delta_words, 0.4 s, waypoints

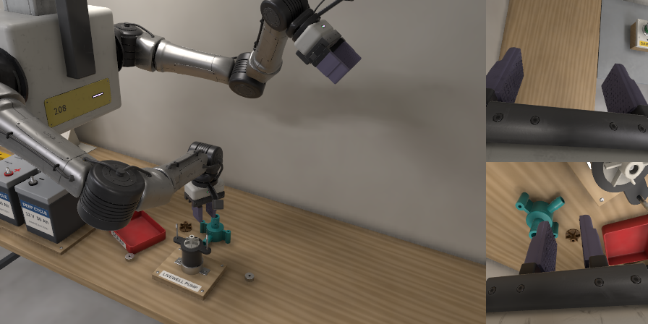R -73 663 909, 0 100 0, -83 0 -56, 30. L 216 215 809, 73 57 -37, -45 0 -90, 94. Base. Camera 808, 2 48 88, 100 -5 0

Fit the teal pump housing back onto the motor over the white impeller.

R right 23 down 23 away 66 cw 50 L right 0 B499500500
